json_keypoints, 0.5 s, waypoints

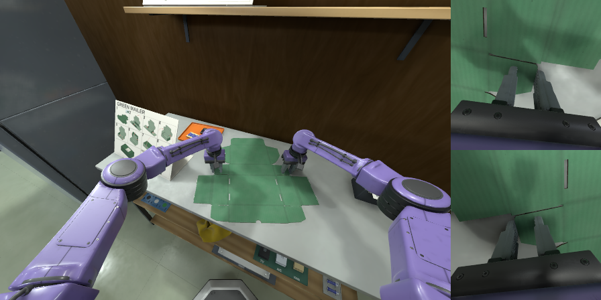R 612 -313 14, 1 6 -100, 2 100 6, 30. L 620 43 14, 0 -6 -100, 2 100 -6, 29. Base. Head 0 44. Camera 132 0 621, 72 0 -69, 0 -100 0
{"right": {"points": [611.3, -320.2, 133.8, 611.5, -337.7, 12.5, 612.6, -288.3, 15.5]}, "left": {"points": [619.4, 51.1, 133.7, 620.2, 68.1, 12.4, 619.4, 18.8, 15.5]}, "base": [0.0, 0.0, 0.000], "head": [0.002, 0.767]}

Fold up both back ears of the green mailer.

{"right": {"points": [561.9, -316.5, 132.6, 560.8, -332.4, 11.3, 565.3, -284.8, 14.4]}, "left": {"points": [593.6, 46.7, 132.5, 595.3, 62.9, 11.2, 590.7, 15.3, 14.3]}, "base": [-0.1, 0.0, 0.000]}
